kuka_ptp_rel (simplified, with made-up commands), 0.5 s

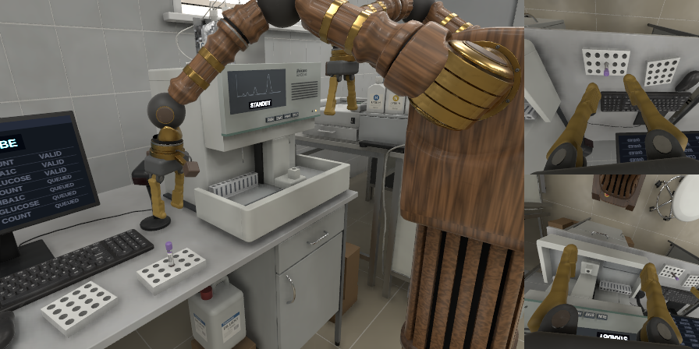R joints 128 12 74 103 125 76 -98, 365 11 371, 0 0 -100, 0 100 0, 100. L joints 124 7 -34 86 41 -39 -38, 508 477 201, 14 5 -99, -31 95 1, 39. Torso joints 427. Camera -90 770 478, 68 -66 -32, -71 -70 -4

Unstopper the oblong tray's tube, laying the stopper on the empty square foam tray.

R: PTP_REL {A1 0.04, A2 0.02, A3 0.01, A4 0.08, A5 0.00, A6 -0.02, A7 0.06}
L: PTP_REL {A1 -9.21, A2 0.82, A3 2.83, A4 -8.98, A5 2.40, A6 3.12, A7 6.53}
L: GRIP(36.0)
